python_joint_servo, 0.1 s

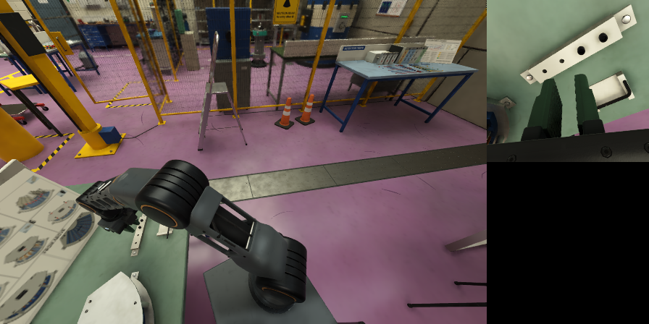R joints -46 40 82 0 58 -4, 429 385 87, 0 0 -100, 77 -64 0, 18. Torso joints 494. Base. Camera 13 130 674, 63 -32 -71, -45 -89 0
arm.servo_j([-0.807, 0.699, 1.437, 0.000, 1.005, -0.075])
arm.gripper.move(0.018)
torso.move(0.494)
base.move(0.000, 0.000, 0.000)

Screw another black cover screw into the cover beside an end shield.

arm.servo_j([-0.779, 0.772, 1.388, -0.007, 0.972, -0.006])
